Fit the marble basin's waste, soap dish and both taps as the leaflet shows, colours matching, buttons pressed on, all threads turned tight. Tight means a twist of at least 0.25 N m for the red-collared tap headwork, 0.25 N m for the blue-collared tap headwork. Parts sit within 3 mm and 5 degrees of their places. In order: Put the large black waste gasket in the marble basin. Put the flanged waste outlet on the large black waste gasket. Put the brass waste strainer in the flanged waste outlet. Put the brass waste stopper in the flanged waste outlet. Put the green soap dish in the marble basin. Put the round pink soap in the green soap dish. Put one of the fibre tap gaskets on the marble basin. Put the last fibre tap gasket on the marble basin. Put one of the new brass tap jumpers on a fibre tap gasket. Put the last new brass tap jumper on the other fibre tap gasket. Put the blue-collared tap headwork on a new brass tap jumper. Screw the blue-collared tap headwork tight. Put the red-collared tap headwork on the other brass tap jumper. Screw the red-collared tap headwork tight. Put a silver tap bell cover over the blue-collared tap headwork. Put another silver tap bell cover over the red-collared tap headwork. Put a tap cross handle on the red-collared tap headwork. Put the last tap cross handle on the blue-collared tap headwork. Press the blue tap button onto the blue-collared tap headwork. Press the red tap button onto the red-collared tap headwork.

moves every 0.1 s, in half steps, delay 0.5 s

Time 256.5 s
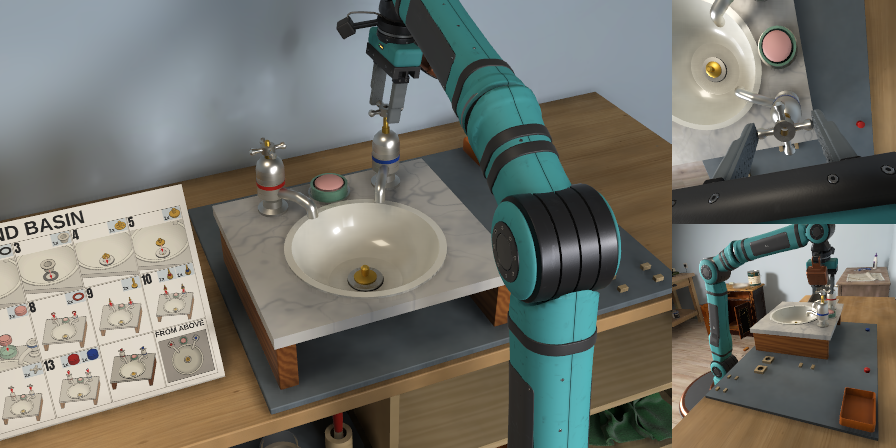C536 R516668559485599494464500593061

R501502498
R501504498
R501508498
R501510498
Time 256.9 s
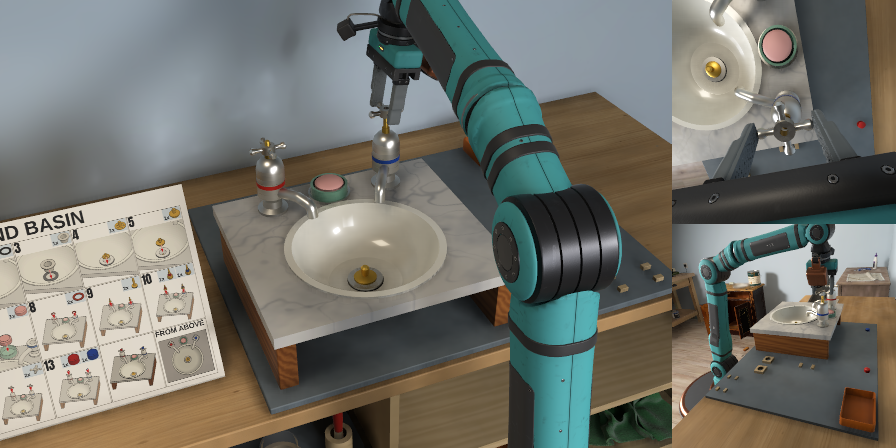C536 R516669559485599494464500593061

R501510498
R499510497
R499510497
R499510497
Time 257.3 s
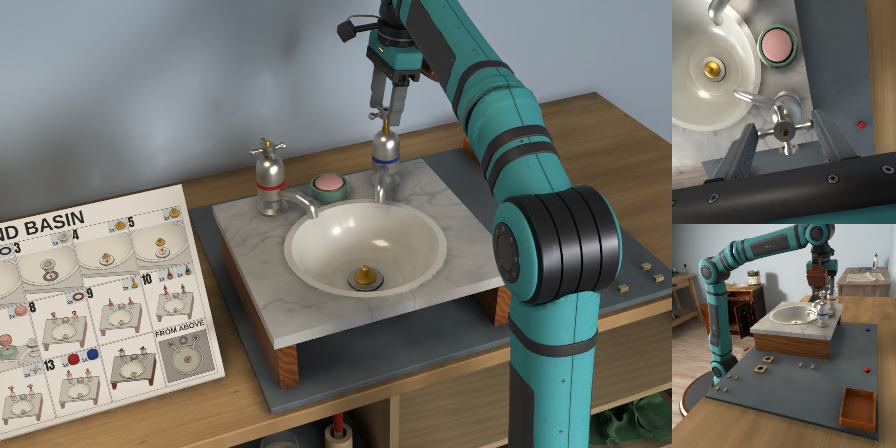C536 R516670559485599495464500593061

R501508498
R501508498
R501506498
R501504498
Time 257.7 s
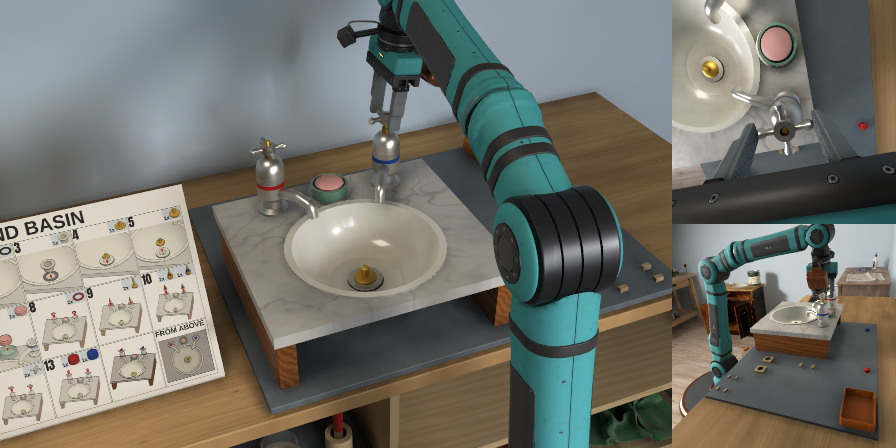C536 R516672559485599494464500593061

hold
hold
R501498498500500500511
hold
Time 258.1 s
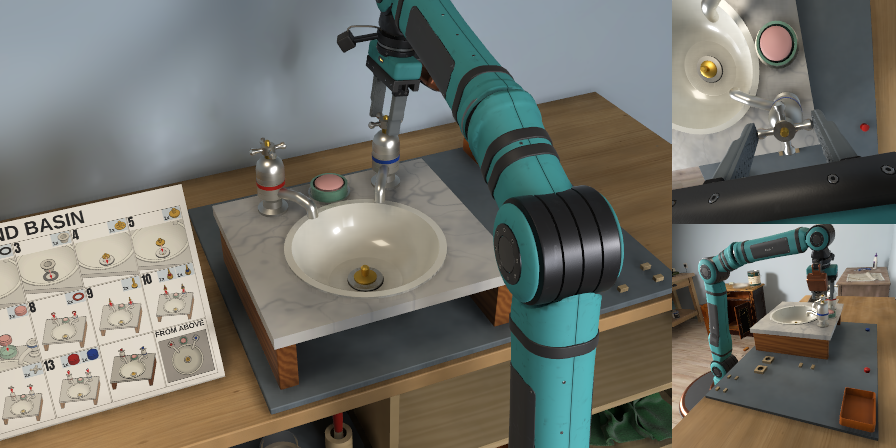C536 R516674559485599494464500593061

hold
hold
R501494498
R499474497
R491452501500500500464
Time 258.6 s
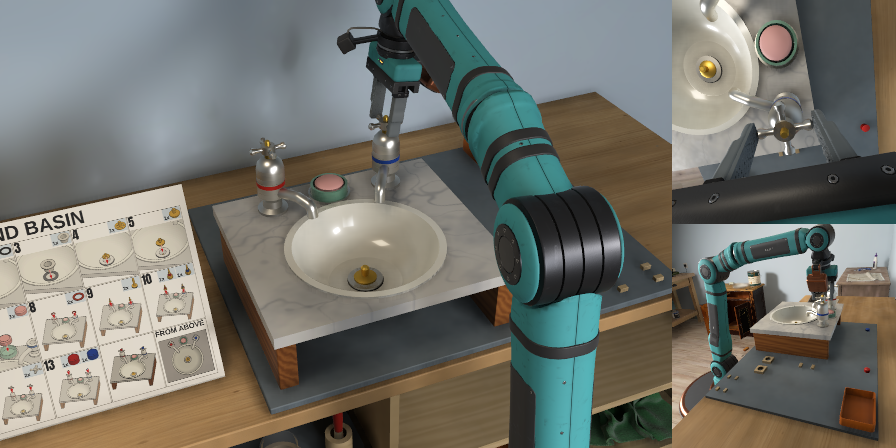C536 R516675559485599494464500593065

R461444511499500504500
R429456522497500507500
R399490534495500513500
R385522537495500513500
R380550537494500515500
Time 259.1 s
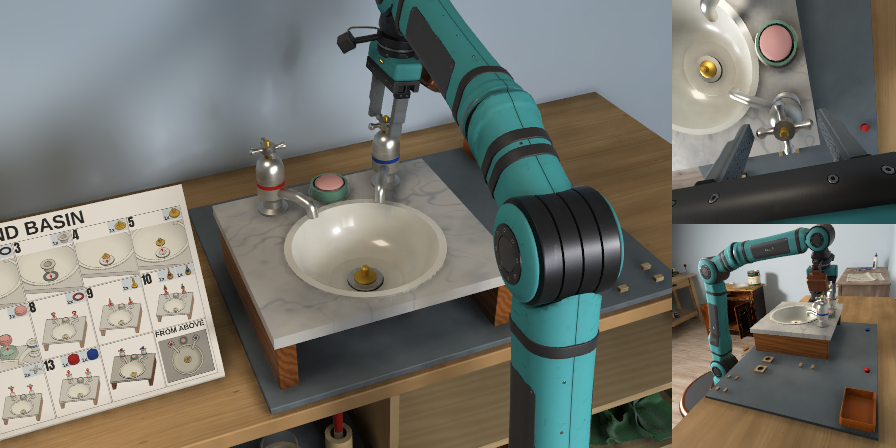C536 R516674559485599494464500593072

R383564536495500513500
R389574536497500514500
R393580534497500514500
R397586533497502514500
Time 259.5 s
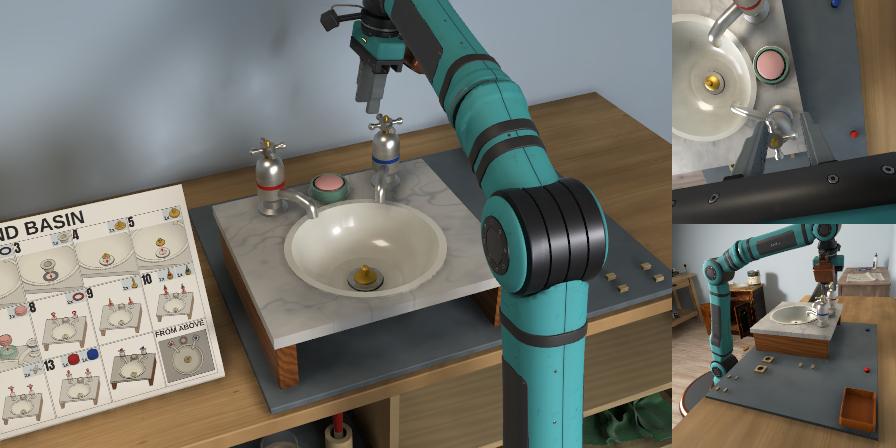C536 R504667563481598493464500593036

R400588530495502513500
R404592532495502513500
R408596529496500511500
R410598528498500512500
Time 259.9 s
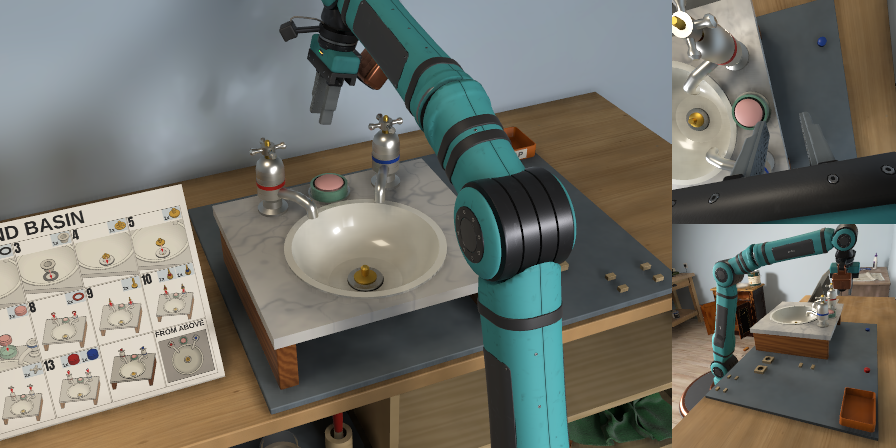C536 R484678570474596490464500593036

R413600527498500512500
R418600524498500512500
R429600522496502509500
R451590516
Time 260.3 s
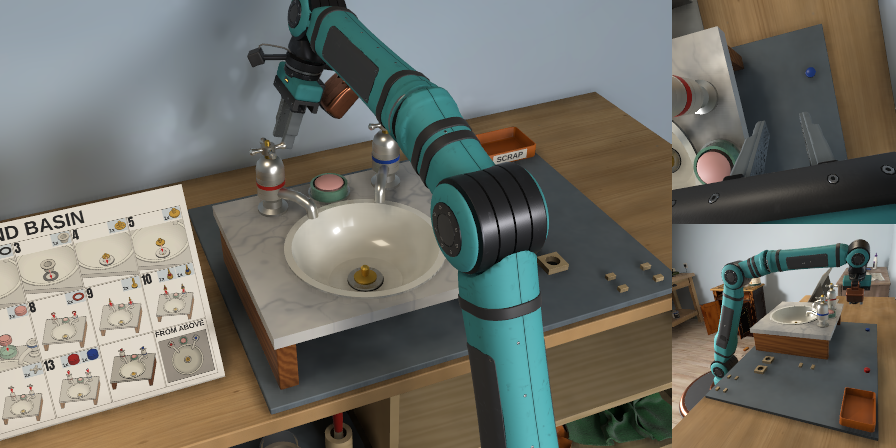C536 R469692575468594487464500593036

R474572507499500504500
R491544501
hold
hold
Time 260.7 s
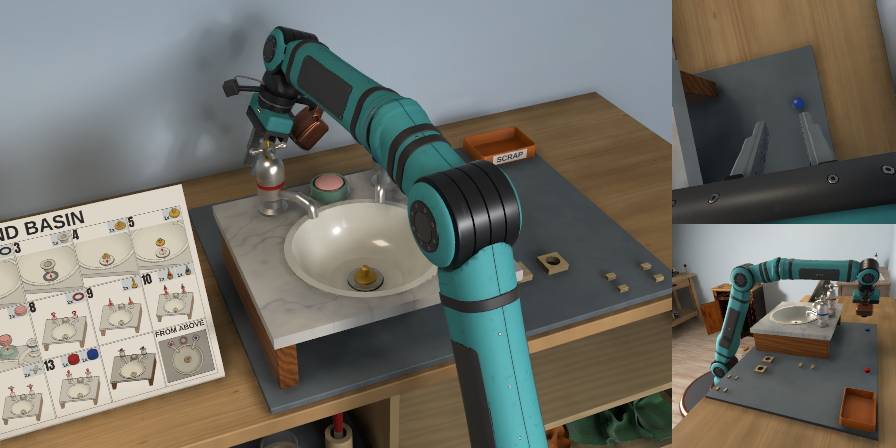C536 R452712580461591485464500593036

hold
hold
hold
R504496500
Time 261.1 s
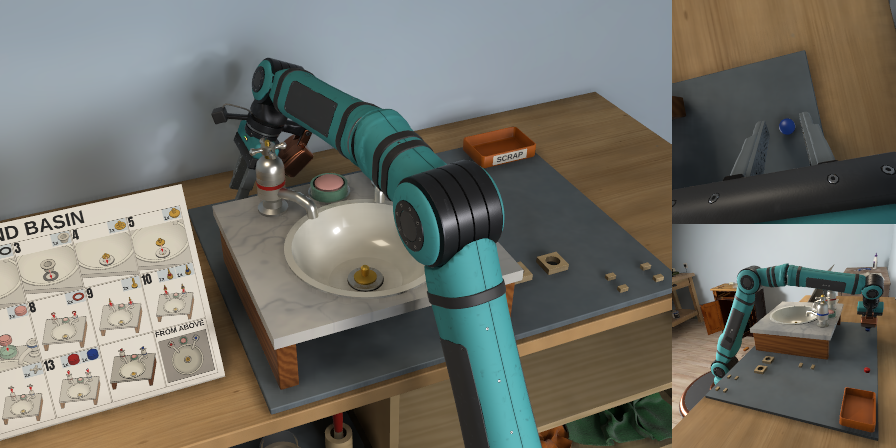C536 R446724582459590484464500593036

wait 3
R503498497
hold
hold
R503508499502502501500
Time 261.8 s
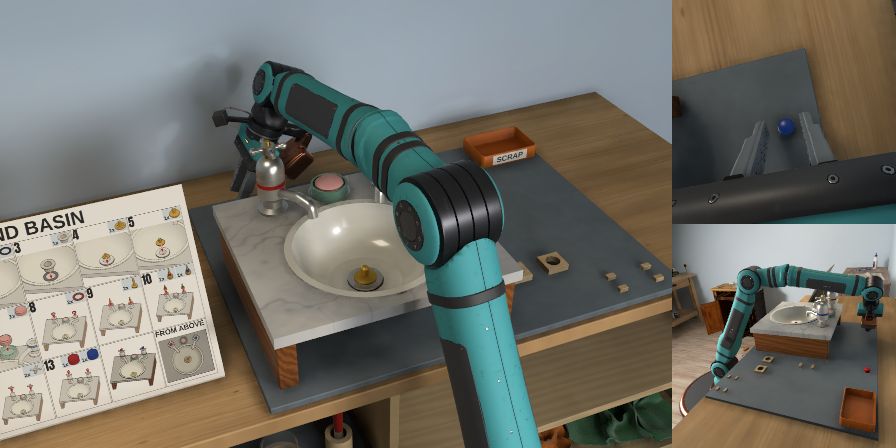C536 R447724582459590484464500593036

R503520499
R503530499
R503530499
R503522499
R503514499
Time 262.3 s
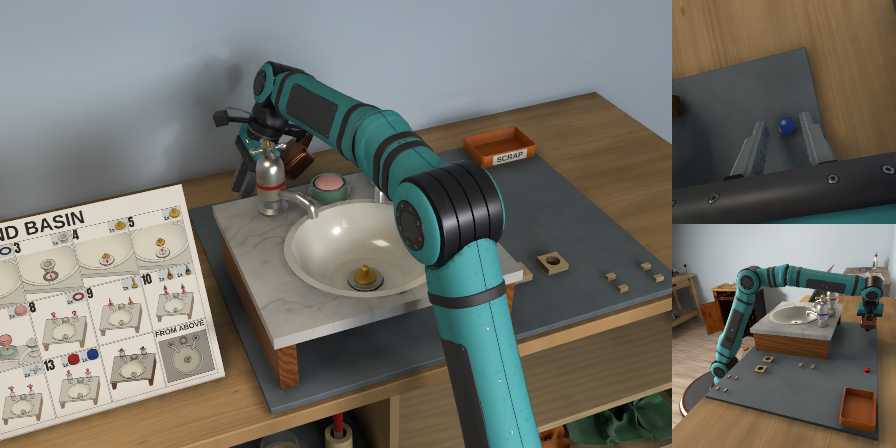C536 R447724582459590484464500593036

hold
hold
hold
R501496498500500500472
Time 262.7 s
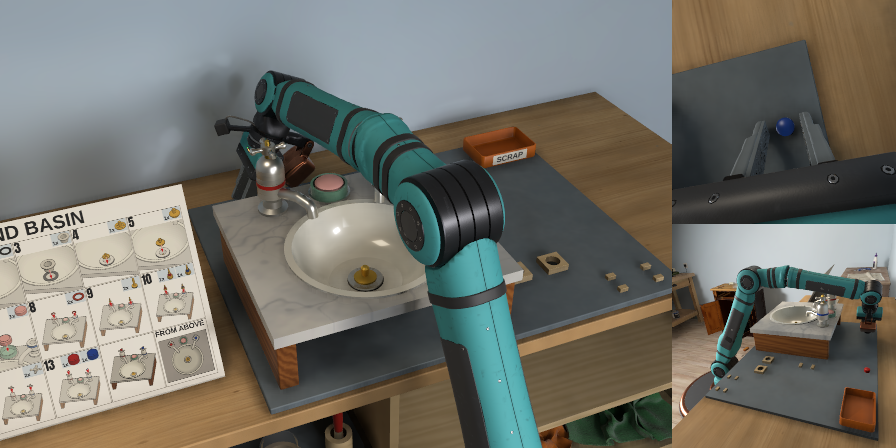C536 R447729582459590485465499594036

hold
hold
hold
hold
hold
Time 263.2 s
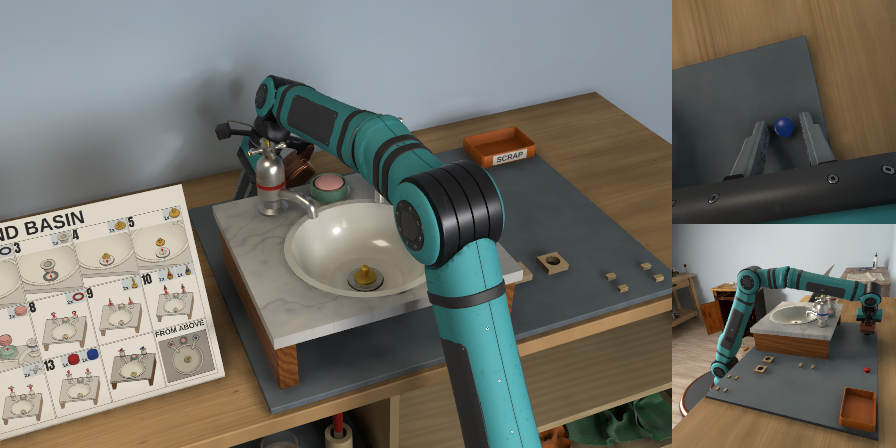C536 R447731582459590485465499594035

R507476498
R514454497
R534424494
R553406490
R569394485
R578388484
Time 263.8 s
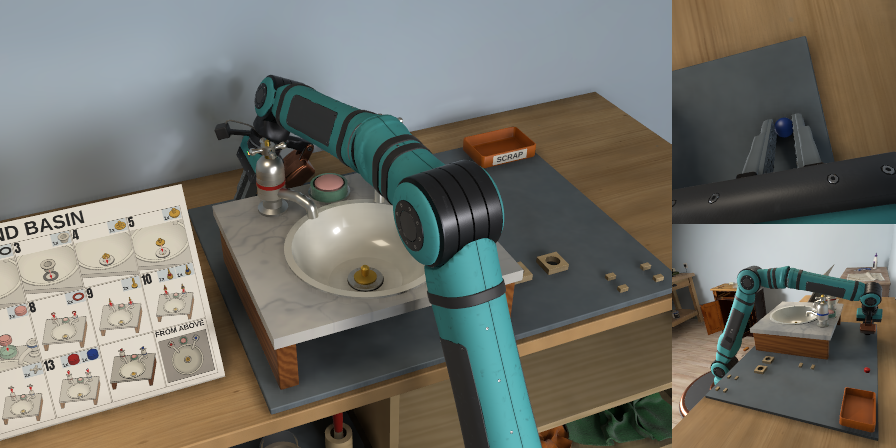C536 R447731582459590485465500594020

R581392483
R583392484
R584394482
R585394478
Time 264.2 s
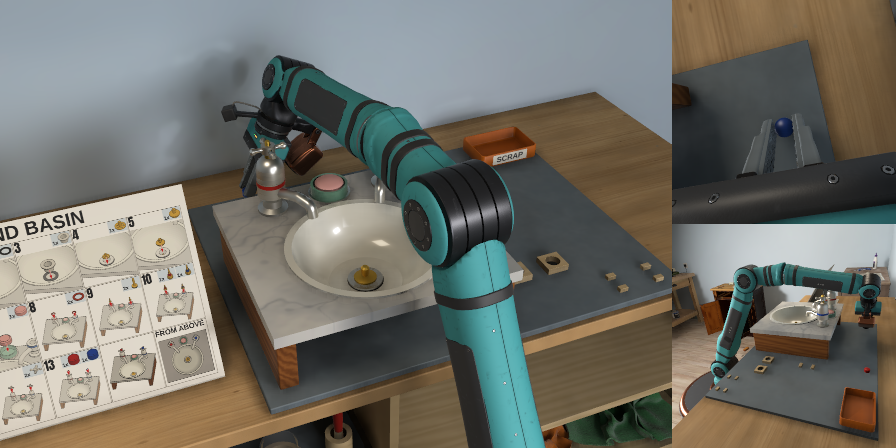C536 R453718581459590485465499594020

R586396474
R588400471
R589404467
R590406463
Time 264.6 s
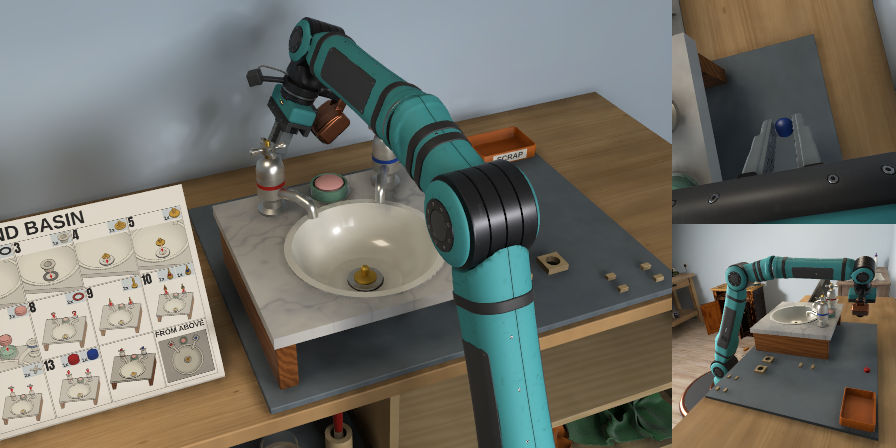C536 R466700579459590485465499594020

R594408460
R595412456
R600418454
R603430453
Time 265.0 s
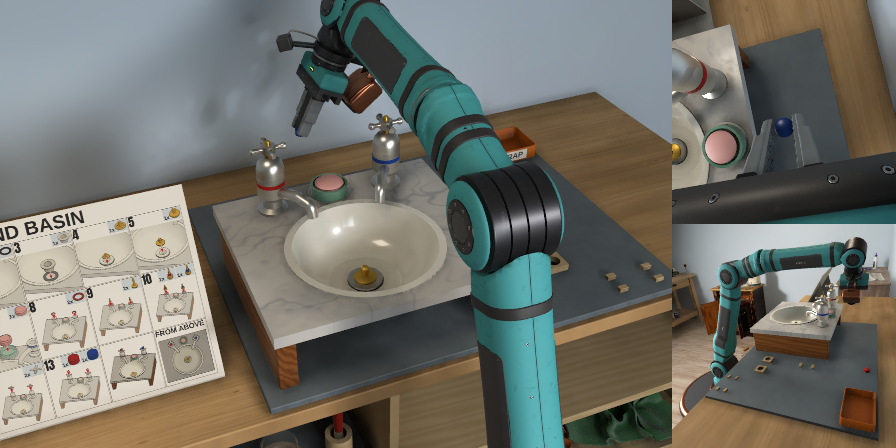C536 R481683575459590485465499594020

R600458454
R593490458498498499500
R567524469
R539542482
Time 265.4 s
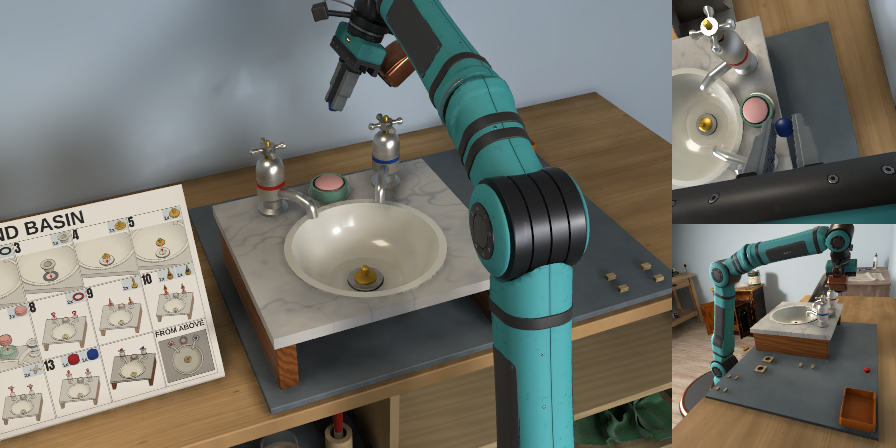C536 R497668568459590485465499594020

R514536490
hold
R501504496
hold
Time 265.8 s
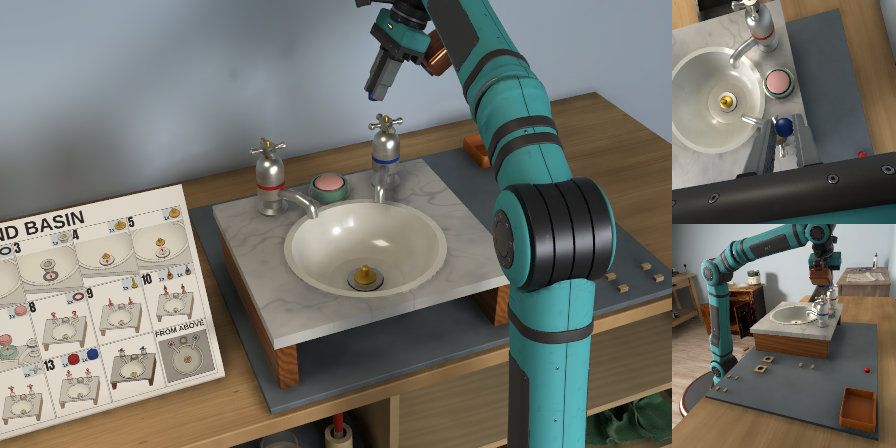C536 R515662560459590485465500594020

hold
hold
hold
R499496497
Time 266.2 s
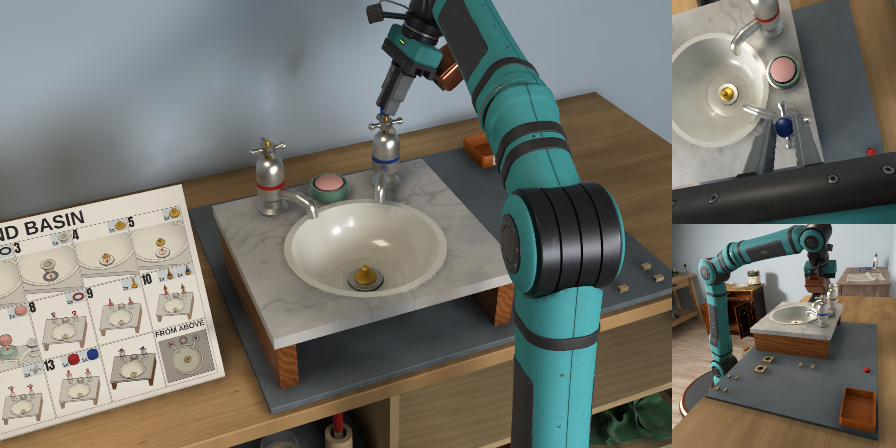C536 R517667559459590484464500593020

R497498497
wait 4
R499498497
R499500497
R499502497
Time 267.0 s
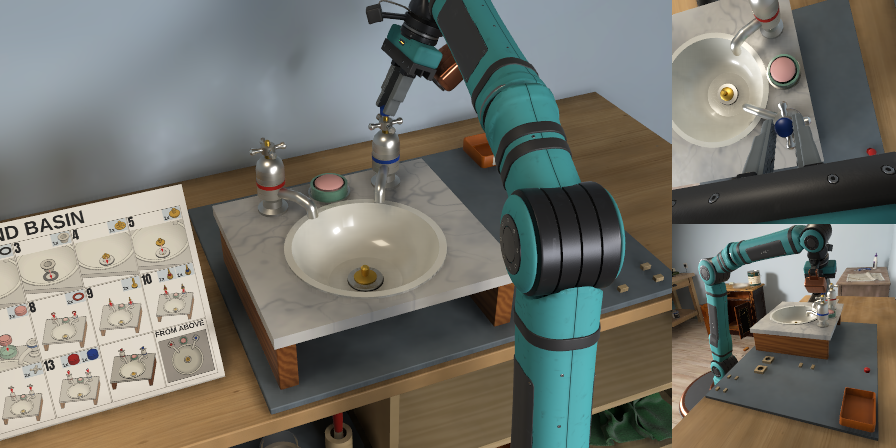C536 R516667559459590484464500593020

hold
R501500498
R501500498
R501502498
R501504498
hold
R501502498
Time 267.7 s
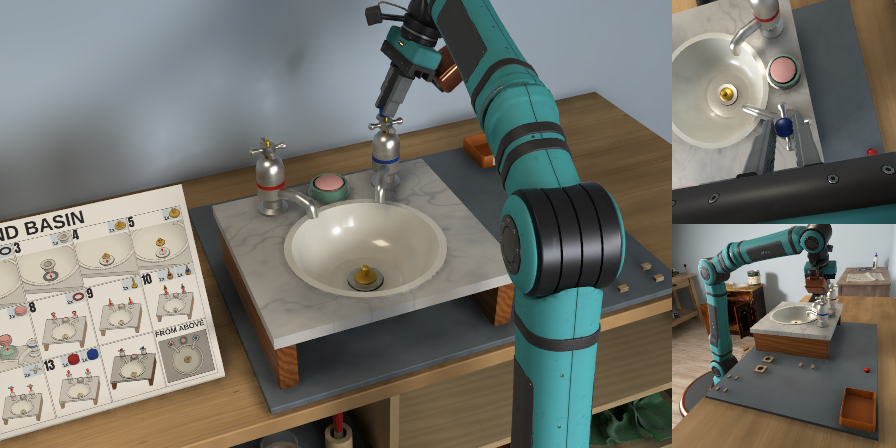C536 R516668559459590484464500593020

R499504497
R499506497
R499506497
R499506497
